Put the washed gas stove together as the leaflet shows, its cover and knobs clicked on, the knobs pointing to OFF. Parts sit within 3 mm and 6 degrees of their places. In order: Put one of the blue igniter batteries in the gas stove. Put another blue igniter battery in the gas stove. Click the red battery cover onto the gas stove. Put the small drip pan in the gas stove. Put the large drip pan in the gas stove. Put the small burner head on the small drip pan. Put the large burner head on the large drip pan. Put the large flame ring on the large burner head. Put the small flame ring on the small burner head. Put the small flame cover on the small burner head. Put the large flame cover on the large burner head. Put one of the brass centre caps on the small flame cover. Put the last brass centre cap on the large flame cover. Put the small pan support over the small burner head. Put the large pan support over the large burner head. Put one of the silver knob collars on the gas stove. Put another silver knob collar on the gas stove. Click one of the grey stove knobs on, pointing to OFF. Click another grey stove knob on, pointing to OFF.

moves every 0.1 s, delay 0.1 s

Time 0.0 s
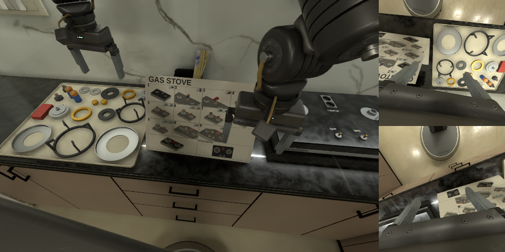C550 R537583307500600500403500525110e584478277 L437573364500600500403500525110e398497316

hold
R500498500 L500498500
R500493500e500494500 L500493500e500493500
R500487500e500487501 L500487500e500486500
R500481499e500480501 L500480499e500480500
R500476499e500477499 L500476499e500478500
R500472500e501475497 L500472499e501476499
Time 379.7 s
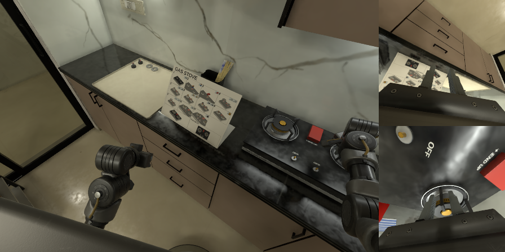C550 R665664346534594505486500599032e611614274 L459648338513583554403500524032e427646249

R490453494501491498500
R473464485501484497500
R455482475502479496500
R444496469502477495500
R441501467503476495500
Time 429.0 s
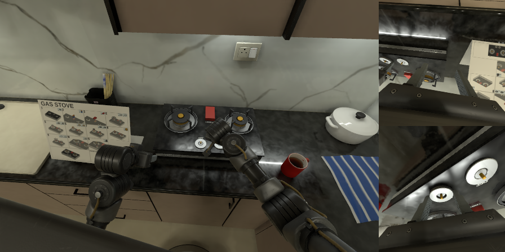C550 R538670368519591538411500545054e567624280 L459648338514583554403500524067e429646248

R499502500
hold
hold
R500500500500500500513
hold
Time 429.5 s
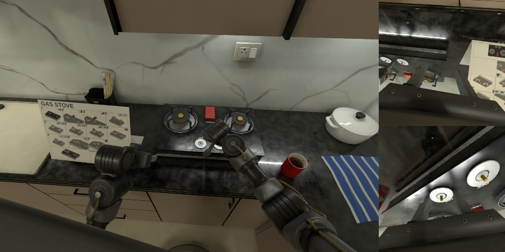C550 R538671368519591538411500545054e567624280 L459648338514583554403500524067e429646248

hold
hold
R500498500
R500489500
R502479498
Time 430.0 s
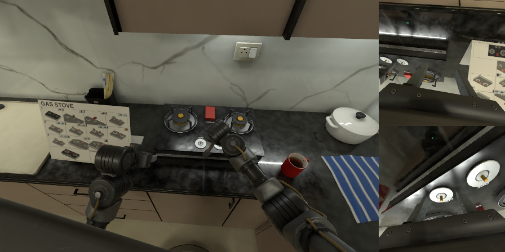C550 R538671368519591538411500545067e567624280 L459648338514583554403500524067e429646248

R507470492501499500500
R515468482501497500500
R527475469502496499500
R536486458503496499500
R540492453503496498500
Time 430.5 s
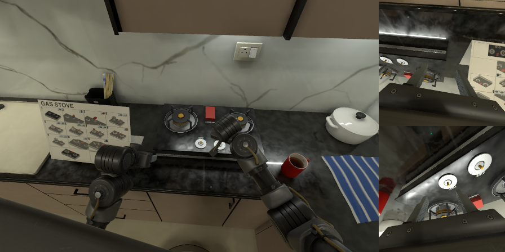C550 R544658361518590540409499542067e572629274 L459648338514583554403500525067e429646248

R540493453502496498500
R539493453502496498500
R539493453503495499500
R540492452503495499500
R540492452503496498500e500514442
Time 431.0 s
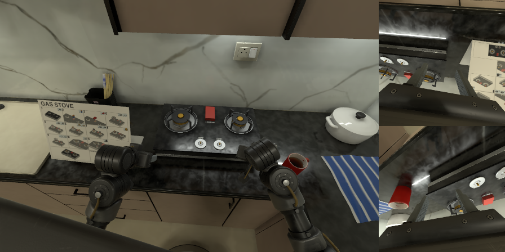C550 R563653337516587547406499534067e583640248 L459648338514583554403500525067e429646248

R539492453503496498500e493511445
R537493456502496498500e486508447
R532494461502497498500e481505455
R528495466502497498500e480503464
R523496473e483502474
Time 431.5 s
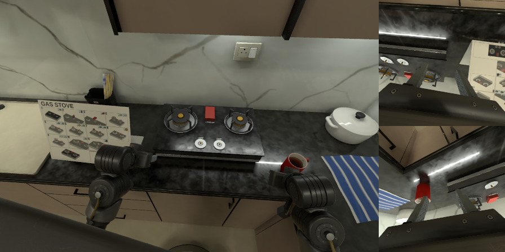C550 R584649313514584552404499526067e575646218 L459648338514583554403500524067e429646248

R518497480501498499500e488500483
R511499489e494499490
Re499500496
R501500499
hold
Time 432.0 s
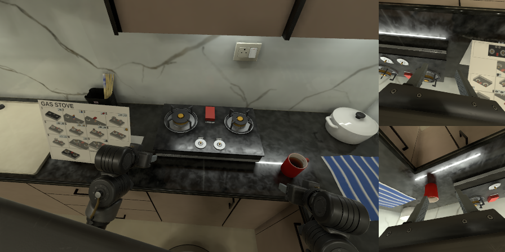C550 R590648306513583554403500524067e571646213 L459648338514583554403500524067e429646248

R501500499 B500500501
B500500504
B500500509
B500500516
L500500500 B500500523
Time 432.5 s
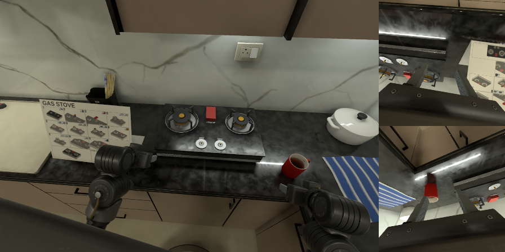C550 R590648305513583554403500524067e571646213 L459648338514583554403500524067e429646248

R499500501 B500500530
B500500536
L499500500 B500500542
B500500547
B500500553
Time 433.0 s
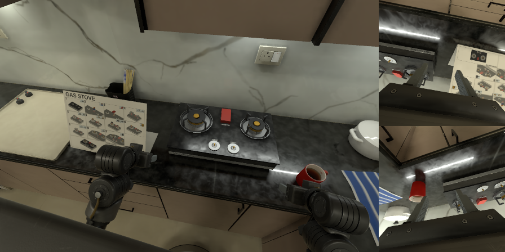C550 R590648305513583554403500524067e571646214 L459648338514583554403500525067e428646247

R499499500 B500500559
B500500563
R499500501 L499500499 B500500567
B500500571
L499499500500499500500 B500500575
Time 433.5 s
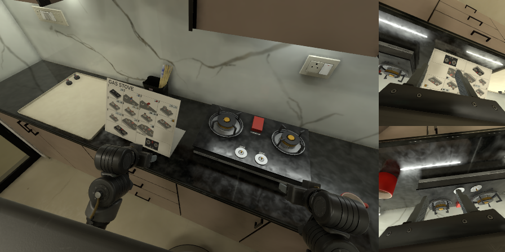C550 R590648306513583554403500524067e571646215 L458648338514583554403500525067e428646246

B500500579
L500500500 B500500582
B500500584
B500500587
B500500587
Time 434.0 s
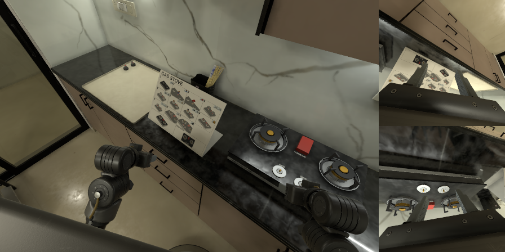C550 R590648306513583554403500524067e571646213 L458648338513583554403500524067e429646248

B500500588
B500500588
B500500589
B500500589
B500500587
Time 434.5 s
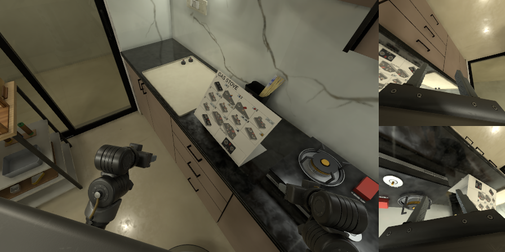C550 R590648306513583554403500524067e571646213 L458648338513583554403500524067e429646248

B500500586
B500500582
B500500580
B500500576
B500500574
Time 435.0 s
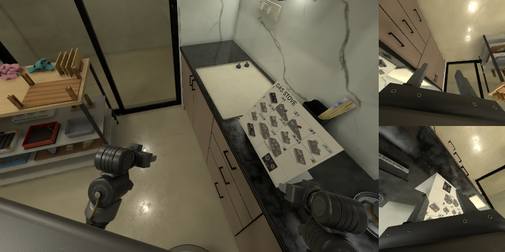C550 R590648306513583554403500524067e571646215 L459648338513583554403500524067e428646246

B500500568
B500500564
B500500559
B500500554
B500500548
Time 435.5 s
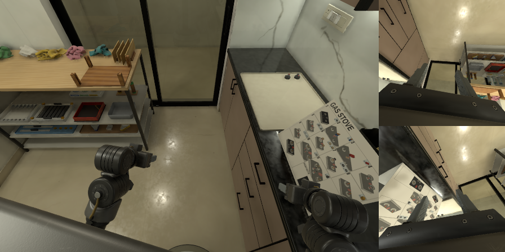C550 R590648306513583554403500524067e571646214 L459648338513583554403500524067e428646247

R501500499 B500500543
B500500536
L501500500 B500500530
B500500524
B500500518
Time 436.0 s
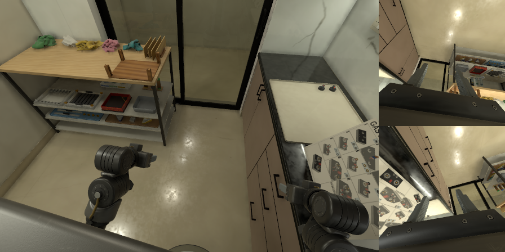C550 R590648305513583554403500524067e571646213 L459648338513583554403500524067e428646248

R501500499 L501500501500501500500 B500500510
hold
hold
hold
B501500500
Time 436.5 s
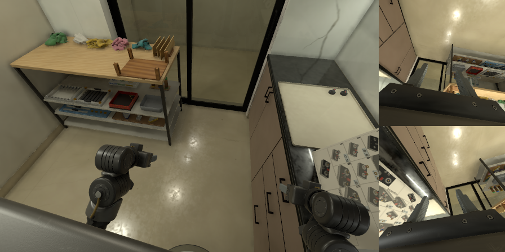C550 R590648305513583554403500524067e571646213 L459648338514583554403500524067e429646248

B505500500
B509500500
B514500500
B519500500
B525500500
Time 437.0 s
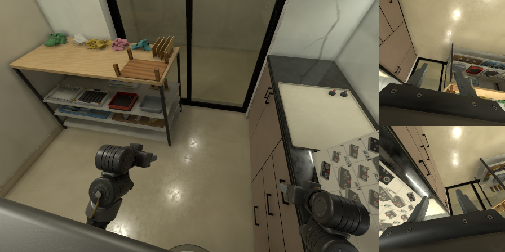C550 R590648305513583554403500524067e571646214 L459648338514583554403500524067e430646250

B529500500
B533500500
B538500500
B541500500
B546500500
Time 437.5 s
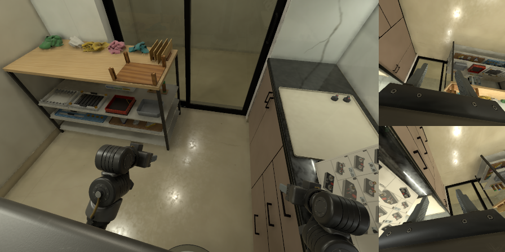C550 R590648305513583554403500524067e571646213 L459648338514583554403500524067e429646249

B550500500
B553500500
B557500499
B560500499
B563500500
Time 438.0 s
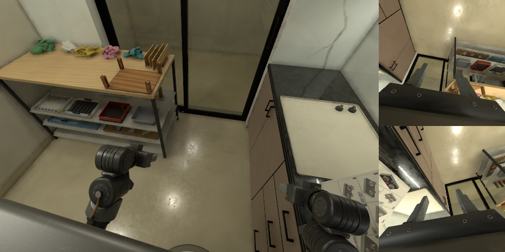C550 R590648305513583554403500524067e571646213 L459648338514583554403500524067e429646249

B566500500
B569500500
B571500500
B573500500
B574500500
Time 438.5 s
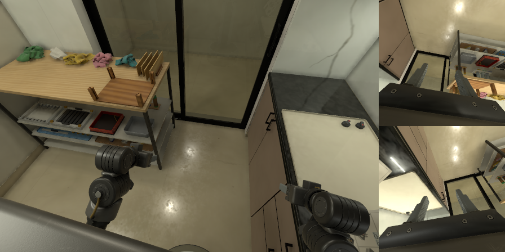C550 R590648305513583554403500524067e572646217 L459648338514583554403500524067e430646252

B576500499
B578500499
B578500500
B578500500
B579500500
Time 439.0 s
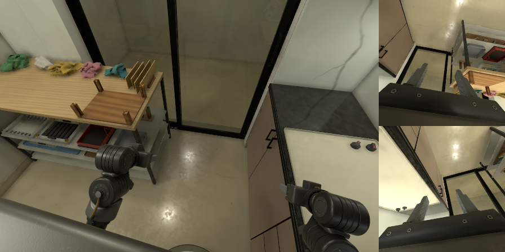C550 R590648305513583554403500524067e572646217 L459648338514583554403500524067e430646253

B578500500
B578500500
B576500499
B575500499
B574500500
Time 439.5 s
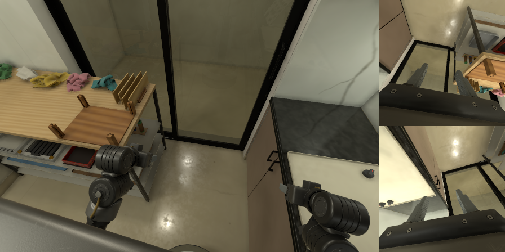C550 R590648305513583554403500524067e572646216 L459648338514583554403500524067e430646252

B573500500
B572500500
B569500500
B566500500
B564500500
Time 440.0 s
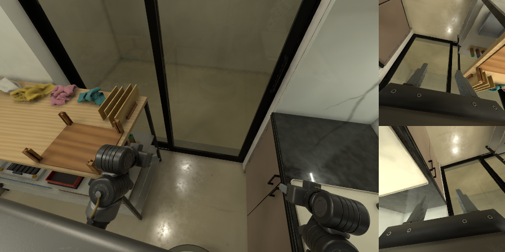C550 R590648305513583554403500524067e572646216 L459648338514583554403500524067e430646251

B561500500
B558500500
B554500499
B550500499
B546500500
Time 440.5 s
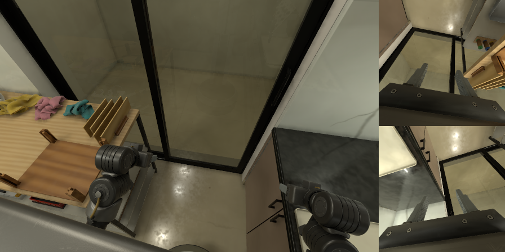C550 R590648305513583554403500524067e571646215 L459648338514583554403500524067e430646250

B542500500
B539500500
B534500500
B530500500
B525500500
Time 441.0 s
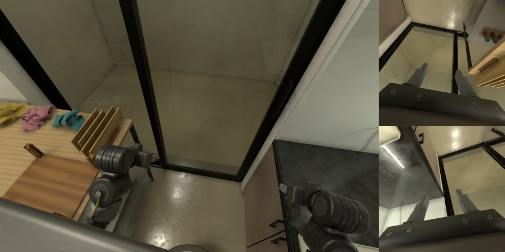C550 R590648305513583554403500524067e571646214 L459648338514583554403500524067e429646249

B520500500
B515500500
B510500500
B505500500
hold
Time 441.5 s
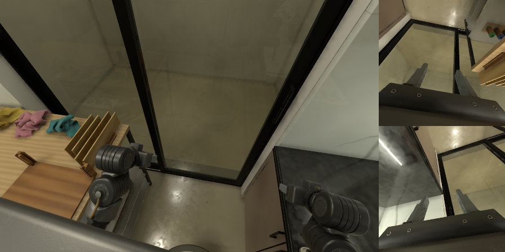C550 R590648305513583554403500524067e571646212 L459648338514583554403500524067e429646248

hold
hold
hold
hold
R514504491500503500461
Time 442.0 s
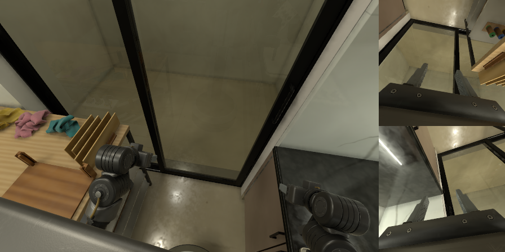C550 R590648305513583554403500524067e571646213 L459648338514583554403500524067e429646248

R528509481500505500500
R540513471499508501500
R547515467499509501500
R552516465499510500500
R554518464499511500500
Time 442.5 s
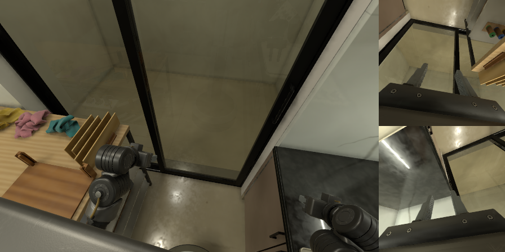C550 R608653294518584552406499535028e564646210 L459648338514583554403500524067e429646249

R555518463498511500500
R555518462498511500500
R556518461498511500500
R555518462498511500500
R555518462498511500500e518498534
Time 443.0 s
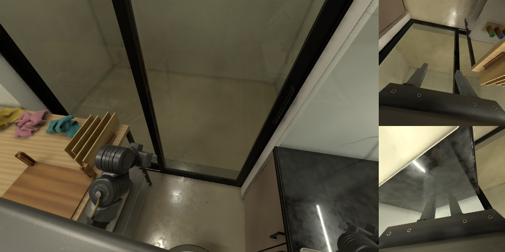C550 R636662274527585546414499552028e566646224 L459648338514583554403500524067e429646248

R554518462498511500500e520495541
R554518463498511500500e526492543
R554517463498511500500e533488543
R553517463498511500500
R551517463498511501500
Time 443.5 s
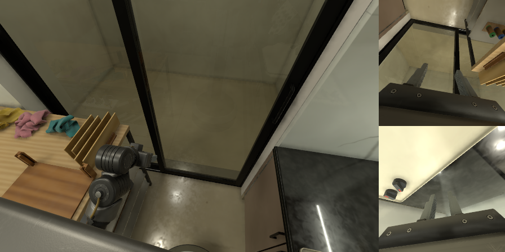C550 R661670257533586540424499565028e577643241 L459648338514583554403500524067e429646248

R547515467499510501500
R540513472499508500500
R532510477499507500500
R525508482498505500500
R515504489499503500500
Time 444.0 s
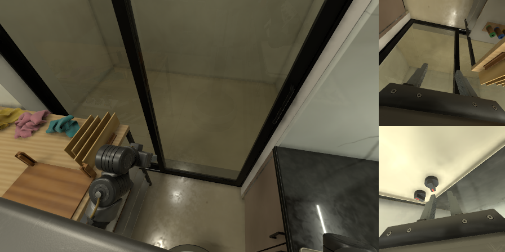C550 R682677242538586534435499576028e600632256 L459648338514583554403500524067e429646248

hold
hold
hold
hold
R500509501499501500500
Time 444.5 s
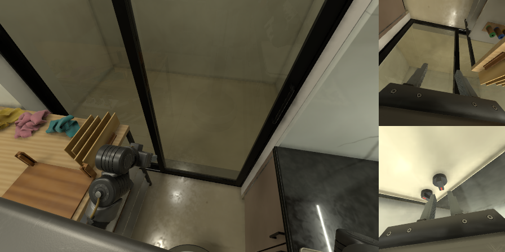C550 R686678239539587532437500578028e604630257 L459648338514583554403500524067e429646248

R500517501
R499519501
R499514500
R499510500
R500506500
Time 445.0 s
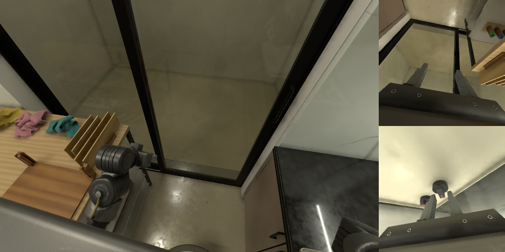C550 R686686239539587531437500578028e606625263 L459648338514583554403500524067e429646248

R500504500
R500502500500500500479
hold
hold
hold
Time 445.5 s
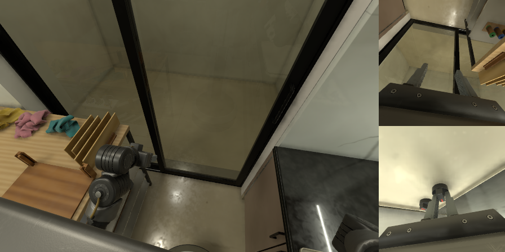C550 R686687239539587531438500578013e607625264 L459648338514583554403500524067e429646248

hold
hold
R500489500e499503497
R498477501
R488469508499497499500
R474470518500494499500
